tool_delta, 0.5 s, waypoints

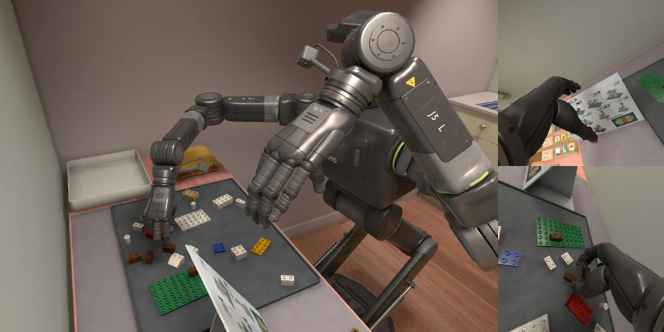R -203 595 681, 0 100 -1, -9 -1 -100, 36, tips 15 21 124, 24 72 126, 7 72 125, -10 41 65, -22 40 59. L 62 260 381, 0 100 0, 84 0 54, 96, tips 15 12 123, 21 -106 124, 4 -106 125, -13 -107 122, -28 -104 102. Base. Camera 656, 1 48 88, 100 -2 0

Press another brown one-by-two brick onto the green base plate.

R498498513501500503498t500503500i500497500m500498500r500500500l500499501 L500500500500500500500 B500500500
